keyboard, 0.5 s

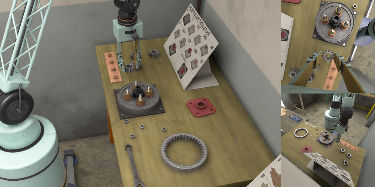R -68 1034 1425, 0 100 0, -94 0 -34, 55. Camera 1938, -1 65 76, 100 1 0

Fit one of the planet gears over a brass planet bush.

> d26 r26 s84 e7 x4
